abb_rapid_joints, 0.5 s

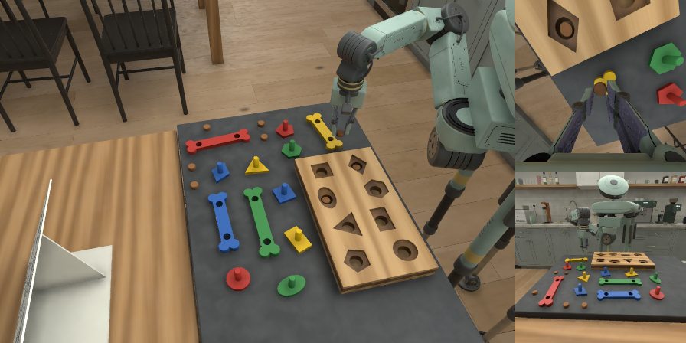R joints 87 112 -60 132 -54 96 -38, 512 -60 74, 0 -1 -100, 100 1 0, 21. Torso joints 455. Base. Camera 555 789 822, 15 -64 -75, -98 -22 -1
MoveAbsJ [87.0,112.1,-59.8,131.9,-53.8,95.9,-37.6], vmax, fine, tool0;
g_MoveTo 21.2;
Set_torso [454.9];
Set_base [0.0,0.0,0.0];

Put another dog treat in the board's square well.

MoveAbsJ [63.4,111.9,-63.1,128.2,-56.3,95.7,-18.6], vmax, fine, tool0;
g_MoveTo 18.4;
Set_base [-0.1,-0.1,0.0];
